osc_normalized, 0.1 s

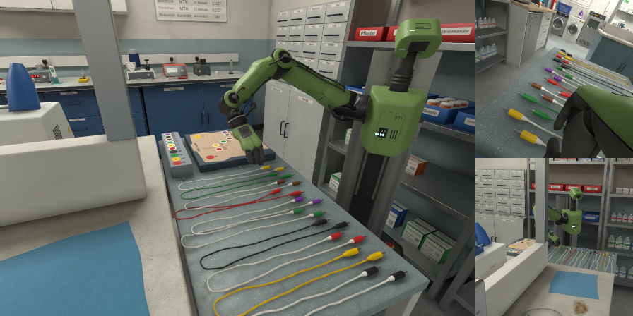R 497 -378 30, -18 16 -97, 65 76 0, 5, tips 17 32 106, 18 62 107, 6 44 75, -10 40 66. Base. Camera 1164 -96 411, -79 -42 -45, -48 88 1

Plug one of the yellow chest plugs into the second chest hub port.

[-0.007, 0.013, -0.023, -0.006, -0.007, 0.028, 0.88, 0.000, 0.000, 0.000, 0.000, 0.000, 0.000, 0.000, 0.000, 0.000, 0.000, 0.000, 0.000, 0.000, 0.000, 0.000]
